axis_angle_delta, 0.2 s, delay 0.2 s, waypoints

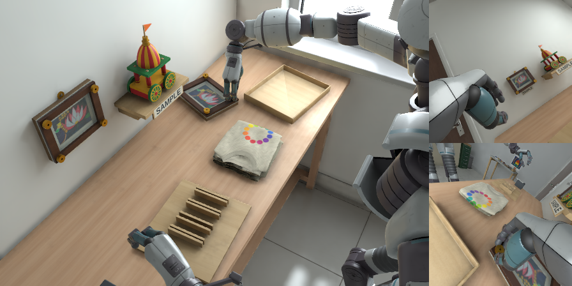R 773 -361 52, -1 -1 -100, -20 98 -1, 16, tips 21 40 153, 34 77 155, 9 76 153. L 534 472 247, 75 -16 -64, -63 13 -77, 24, tips 21 -35 153, 30 -80 155, 6 -80 155. Base. Camera 115 820 1112, 38 -60 -71, -85 -53 -1

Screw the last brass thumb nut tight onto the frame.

right position: -0.2 0.0 0.1; rotation: 0.01 -0.02 -1.00 26.0; gripper: 0.1; thumb: 0.3 2.0 -0.6; index: -0.2 -1.1 -0.3; middle: 0.0 -0.7 -0.3
left position: 0.0 -0.1 0.1; gripper: 2.4; thumb: 0.0 0.0 0.0; middle: 0.0 0.0 0.0
base: 0.0 0.0 0.0
